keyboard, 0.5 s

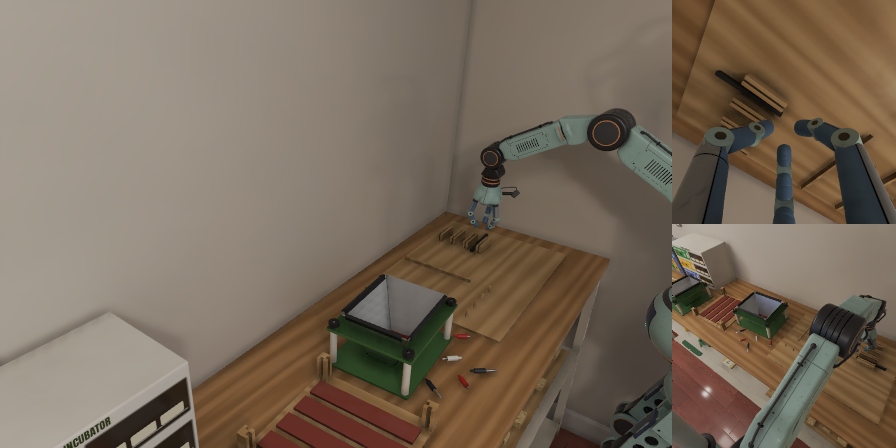R 517 787 1652, 1 100 9, -51 8 -86, 28, tips 0 -22 146, 19 11 146, -19 11 147. Base. Camera 1739, 1 44 90, 100 -2 0

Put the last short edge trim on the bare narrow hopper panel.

> d47 f36 w95 k3 e27 j5 x1 index 0 -1 0
